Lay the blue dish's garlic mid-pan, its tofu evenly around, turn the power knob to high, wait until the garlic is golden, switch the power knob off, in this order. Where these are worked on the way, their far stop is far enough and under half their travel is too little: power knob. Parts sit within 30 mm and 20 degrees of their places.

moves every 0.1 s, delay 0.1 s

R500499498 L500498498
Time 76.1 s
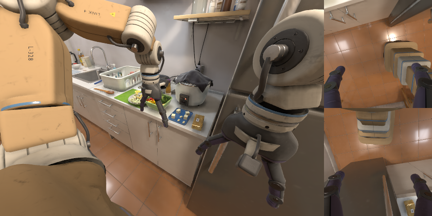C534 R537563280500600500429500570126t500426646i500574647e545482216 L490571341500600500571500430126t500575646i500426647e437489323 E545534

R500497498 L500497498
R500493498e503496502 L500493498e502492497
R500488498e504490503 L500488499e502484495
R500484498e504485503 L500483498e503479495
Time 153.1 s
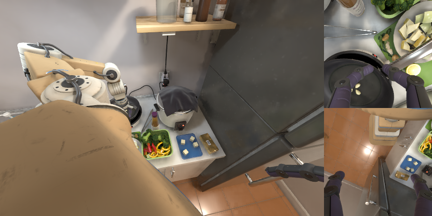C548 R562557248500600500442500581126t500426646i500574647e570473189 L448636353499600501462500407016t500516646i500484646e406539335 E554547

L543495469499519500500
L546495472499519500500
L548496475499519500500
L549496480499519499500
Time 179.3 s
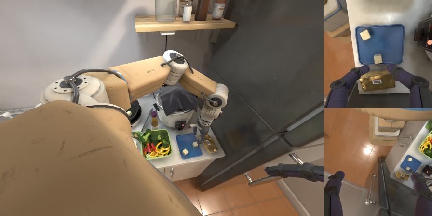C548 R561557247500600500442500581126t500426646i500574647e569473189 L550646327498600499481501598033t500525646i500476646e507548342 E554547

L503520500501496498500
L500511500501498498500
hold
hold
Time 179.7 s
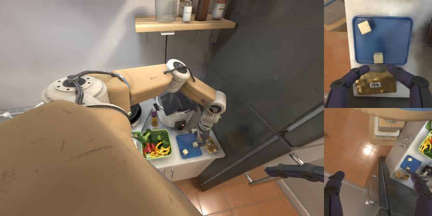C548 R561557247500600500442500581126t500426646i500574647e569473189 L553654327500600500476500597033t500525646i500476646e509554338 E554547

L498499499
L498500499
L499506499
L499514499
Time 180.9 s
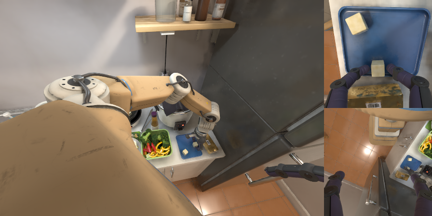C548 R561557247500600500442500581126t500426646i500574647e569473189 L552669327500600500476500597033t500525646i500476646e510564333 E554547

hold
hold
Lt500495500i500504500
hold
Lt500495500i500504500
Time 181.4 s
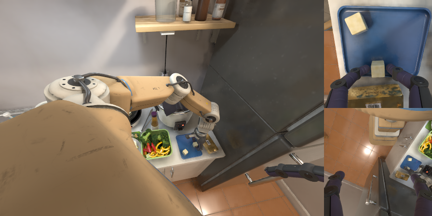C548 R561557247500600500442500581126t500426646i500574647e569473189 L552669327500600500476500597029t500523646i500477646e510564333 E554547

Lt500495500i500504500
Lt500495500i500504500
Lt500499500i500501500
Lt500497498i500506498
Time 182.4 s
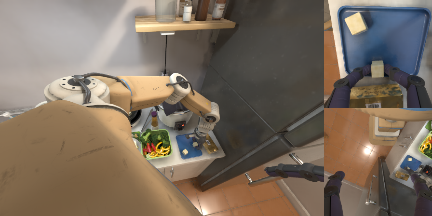C548 R561557247500600500442500581126t500426646i500574647e569473189 L552669327500600500476500597019t500518646i500482646e510564333 E554547

hold
hold
hold
L498499499
hold
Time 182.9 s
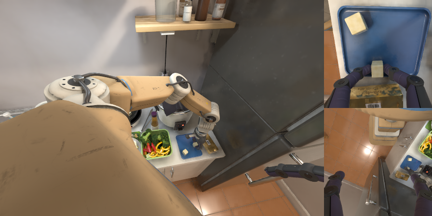C548 R561557247500600500442500581126t500426646i500574647e569473189 L552669328500600500476500597018t500517646i500482646e510564333 E554547

hold
hold
L499493499
L499487500
L499481500500499500500
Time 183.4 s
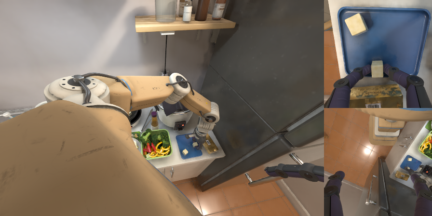C548 R561557247500600500442500581126t500426646i500574647e569473189 L552668327500600500476500597018t500517646i500482646e510564333 E554547

L498474499500497500500
L496465499500495500500
L493458499500494501500
L486454500500493501500
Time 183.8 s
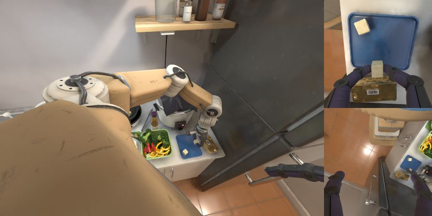C548 R561557247500600500442500581126t500426646i500574647e569473189 L552657328501600500472500596018t500517646i500482646e508557338 E554547

L477453501500493501500e481471521
L466460501500493501500e475474522
L458468502499493501500e470475522
L451478502499493501500e465481521
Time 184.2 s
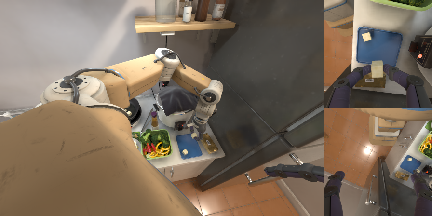C548 R561557247500600500442500581126t500426646i500574647e569473189 L542639328501600501462500593018t500517646i500482646e499546348 E554547

L447486501499493501500e460493519
L445493502499492501500e455501517
L445497503500492501500
L446500503500493501500
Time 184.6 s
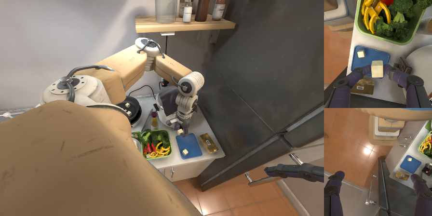C548 R561557248500600500442500581126t500426646i500574647e570473189 L521633330501600500452500588018t500517646i500482646e481542356 E554547

L445500504499493501500
L447500506499493501500
L447500508500493501500
L448500511500493501500
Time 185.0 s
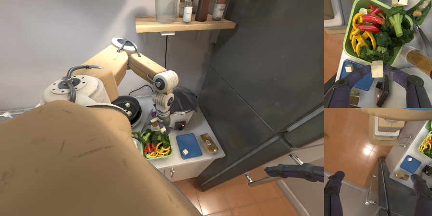C548 R562557247500600500442500581126t500426646i500574647e570473189 L498633332501600500443501582018t500517646i500482646e458543359 E554547

L449501513500493501500
L449501515500493501500
L451501517500493501500
L451502520500493500500
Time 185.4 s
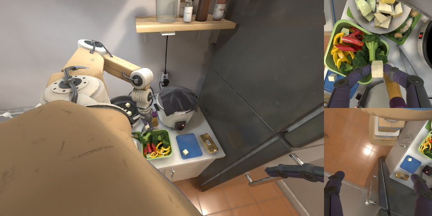C548 R562557247500600500442500581126t500426646i500574647e570473189 L476634338500600499435501576018t500517646i500482646e431542353 E554547

L453503522501493500500
L454503524501493501500e463499468
L455503526501493501500e471500472
L456503526500493500500
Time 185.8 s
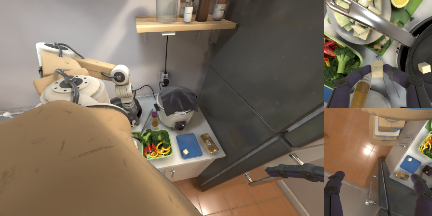C548 R562557247500600500442500581126t500426646i500574647e571473189 L455636349500600499427500568018t500517646i500482646e410541339 E554547

L455504528501493500500
L456504529501493501500
L457503529501493501500
L457504529501493500500e498502498
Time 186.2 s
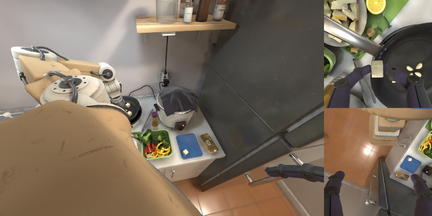C548 R562558248500600500442500581126t500426646i500574647e571473189 L436639361500600499420501560018t500517646i500482646e403540331 E554547

L459508527501493500500
L469517520501492501500
L479525513501493501500
L490527506501495501500
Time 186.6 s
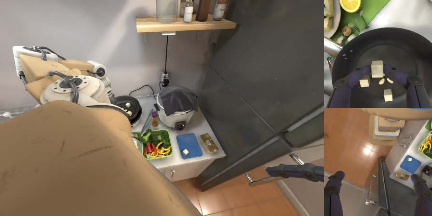C548 R562557247500600500442500581126t500426646i500574647e571473189 L419643372501600499414501551018t500517646i500482646e404540332 E554547

L497523501
L500515499501499500500
L500507498
L500502497
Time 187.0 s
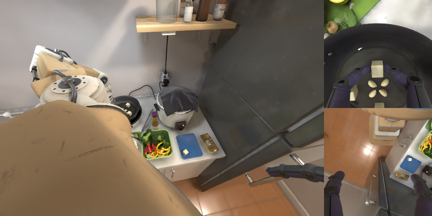C548 R562557247500600500442500581126t500426646i500574647e571473188 L416654374500600499412500547018t500517646i500482646e408543337 E554547

hold
hold
hold
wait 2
L501498498
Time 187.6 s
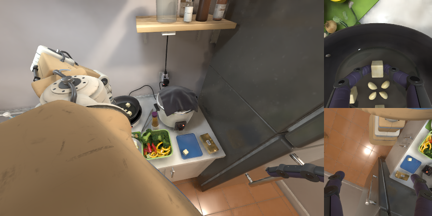C548 R562557247500600500442500581126t500426646i500574647e571473189 L417655374500600500412500547018t500517646i500482646e409543338 E554547

hold
L501498498
hold
hold
Lt500498499i500505498e503498504
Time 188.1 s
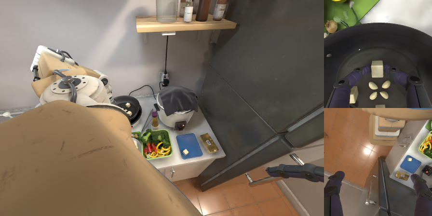C548 R562557247500600500442500581126t500426646i500574647e571473189 L417655374500600500412500547018t500517646i500482646e409543338 E554547

Lt500499500i500502500
L500497499t500501500i500499500
Lt500503500i500496500e503497503
L500497498t500505500i500495500
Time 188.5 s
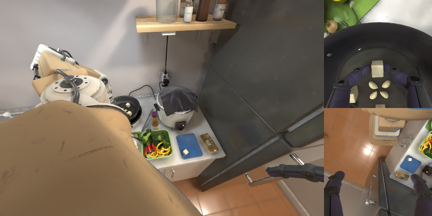C548 R562557247500600500442500581126t500426646i500574647e571473189 L417654374500600500412500547021t500518646i500481646e409542338 E554547

Lt500507500i500494500
Lt500505500i500497500
hold
L499497499
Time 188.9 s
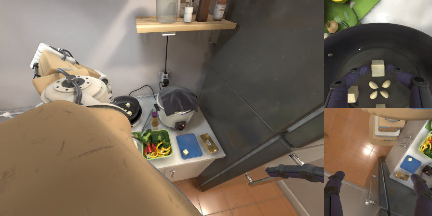C548 R562557247500600500442500581126t500426646i500574647e571473189 L417655374500600500412500547032t500525646i500476646e409542339 E554547

L499490499
L500482498
L502474497500501500500
L507469495500502500500
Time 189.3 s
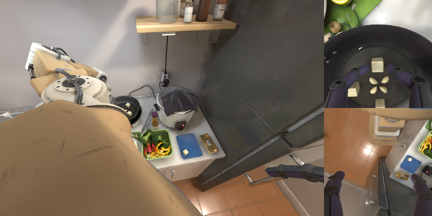C548 R562557247500600500442500581126t500426646i500574647e571473189 L417650374500600500412500547033t500525646i500476646e407541336 E554547

L521470488500504500500
L535476481500505500500
L544484477500505500500
L549489474499505500500
